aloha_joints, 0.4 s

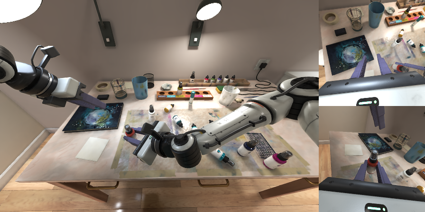R joints 91 23 -112 130 12 -52 -101, 405 108 78, 52 69 -51, 84 -53 14, 32. L joints 71 66 -51 123 81 -84 -135, 482 237 172, 48 -24 -85, -19 -97 17, 40. Torso joints 263. Base. Head -2 42. Camera 154 -3 459, 74 -2 -67, -3 -100 0
[1.245, 1.147, -0.885, 2.150, 1.410, -1.465, -2.351, 0.32, 1.584, 0.407, -1.961, 2.260, 0.203, -0.902, -1.758, 0.25, 0.263, 0.000, 0.000, 0.000, -0.034, 0.732]

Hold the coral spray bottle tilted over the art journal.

[1.245, 1.147, -0.885, 2.150, 1.410, -1.465, -2.351, 0.32, 1.547, 0.108, -1.963, 1.899, 0.121, -1.025, -1.817, 0.20, 0.263, 0.000, 0.000, 0.000, -0.032, 0.731]
